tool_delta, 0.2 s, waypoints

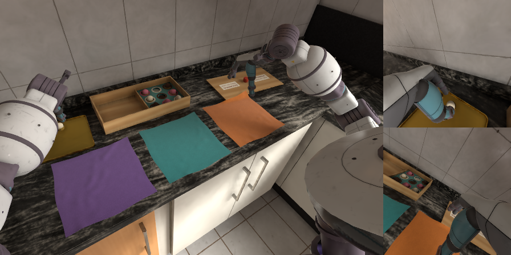R 247 491 792, 0 100 0, -47 0 88, 119, tips 21 -14 152, 30 130 154, 6 130 155. L -492 591 626, 4 94 34, 99 0 -12, 20, tips 21 -30 153, 23 -87 155, 9 -54 93. Base. Camera 662, 5 70 72, 100 -7 0

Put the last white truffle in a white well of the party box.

L496500512500500500506t500504500i499496500m500500500
